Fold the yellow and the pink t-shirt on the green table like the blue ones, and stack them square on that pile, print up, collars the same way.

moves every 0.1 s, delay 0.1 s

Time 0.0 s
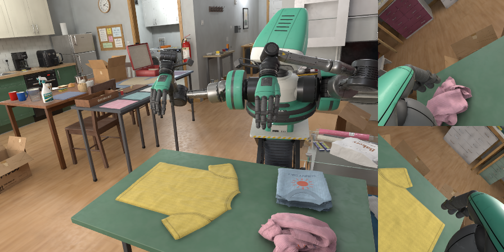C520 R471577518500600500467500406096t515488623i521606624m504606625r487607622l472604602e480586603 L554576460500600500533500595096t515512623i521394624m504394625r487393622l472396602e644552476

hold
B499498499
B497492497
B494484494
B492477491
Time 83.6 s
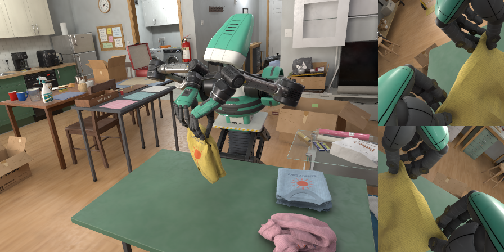C520 R491588494500600500444500417003t518537624i522557626m504553626r488547622l473549609e456549584 L504587466500600500600500493005t515463625i523443626m504444627r487452622l472451609e591569507

R477499492500489500500 L488498497500489500500
R477499491500488500500 L488498498500488500500
R476499491499488499500 L488498498500488500500
R477499491499489499500 L488499498499490500500e495493502
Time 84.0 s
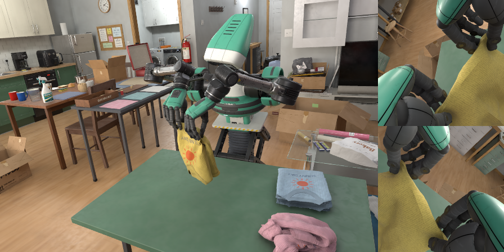C520 R482587490500600500459500409003t518537624i522557626m504553626r488547622l473549609e452552587 L499587465500600501599500510005t514463625i523443626m504444627r487452622l472451609e589567507

R481500493500492500500 L490499498499492500500
R487500496500495500500 L494499499500494500500
R493500498 L498500500
hold
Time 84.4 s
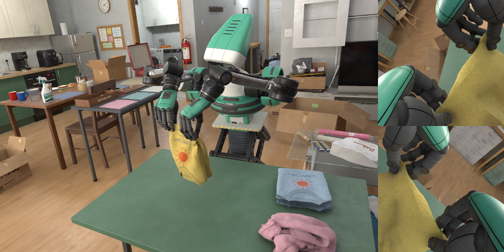C520 R476587488500600500467500406003t518537624i522557626m504553626r488547622l473549609e450554588 L496587464500600500598500519004t514463625i523443626m504444627r487452622l472451609e587566508

hold
hold
hold
hold
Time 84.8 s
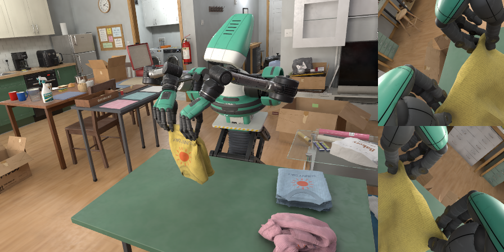C520 R476588488500600500467500406003t518537624i522557626m504553626r488547622l473549609e450554588 L496587465500600500598500519004t514463625i523443626m504444627r487452622l472451609e587566508

hold
hold
hold
hold
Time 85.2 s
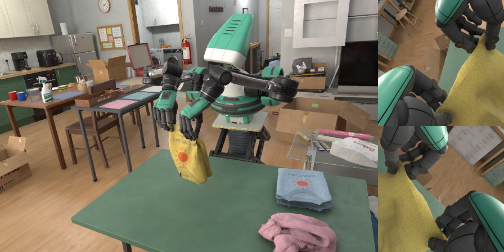C520 R476588488500600500467500406003t518537624i522557626m504553626r488547622l473549609e450554588 L496587465500600500598500518004t514463625i523443626m504444627r487452622l472451609e587566508

hold
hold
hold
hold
